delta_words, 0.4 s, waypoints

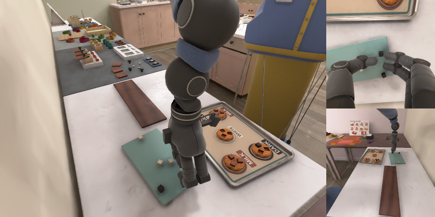R 36 403 288, 0 100 0, 33 0 -94, 12, tips 0 -18 159, 15 17 160, -15 16 160. Camera 1219, -3 58 82, 100 5 0

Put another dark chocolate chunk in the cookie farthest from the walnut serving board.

R down 18 cw 2 open 1t500500500i500500500m500500500
